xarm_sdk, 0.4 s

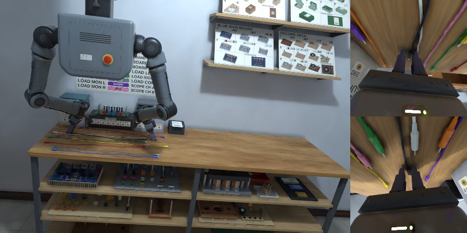R 348 -317 821, 2 -42 -91, 100 6 0, 20. L 376 251 821, 6 42 -91, -99 16 1, 20. Base. Camera -1291 -240 1549, 94 -12 -32, -9 -99 11
right.set_servo_cartesian([347.6, -317.1, 821.4, -179.8, 25.0, 93.5])
right.set_gripper_position(179)
left.set_servo_cartesian([375.5, 250.7, 821.4, 179.5, 25.0, -99.4])
left.set_gripper_position(180)
base.move(0.0, 0.0, 0.0)

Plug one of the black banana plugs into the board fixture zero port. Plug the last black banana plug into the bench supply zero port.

right.set_servo_cartesian([348.7, -317.1, 815.8, -179.9, 25.0, 93.5])
left.set_servo_cartesian([380.4, 249.5, 814.4, 179.7, 25.0, -99.5])
